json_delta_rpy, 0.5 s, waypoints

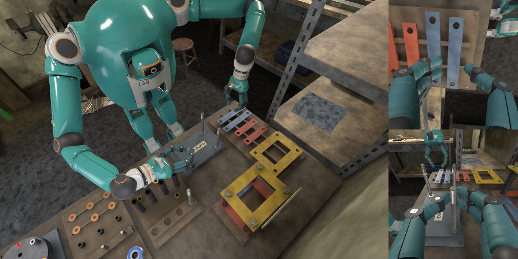R 500 -83 131, -2 97 -23, 100 2 3, 6, tips 0 -12 146, 12 12 146, -12 12 146. L 413 239 79, 4 -14 -99, -100 0 -4, 36, tips 0 27 146, 12 -26 147, -12 -26 147. Base. Camera 794 -251 705, -49 34 -80, 62 79 -5

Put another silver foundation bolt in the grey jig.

{"right": {"position": {"x": 0.2, "y": 3.7, "z": -3.7}, "rotation": {"roll": 0.0, "pitch": 0.0, "yaw": 2.0}, "grip": 0.00, "thumb": {"thumb_x": 0.0, "thumb_y": 9.2, "thumb_z": -4.0}, "index": {"index_x": 0.0, "index_y": -6.4, "index_z": -2.3}, "middle": {"middle_x": 0.0, "middle_y": -8.4, "middle_z": -3.2}}, "left": {"position": {"x": 0.0, "y": 0.1, "z": 0.0}, "thumb": {"thumb_x": 0.0, "thumb_y": -0.3, "thumb_z": -0.8}, "index": {"index_x": 0.0, "index_y": -0.3, "index_z": 0.4}, "middle": {"middle_x": 0.0, "middle_y": -0.3, "middle_z": 0.4}}}
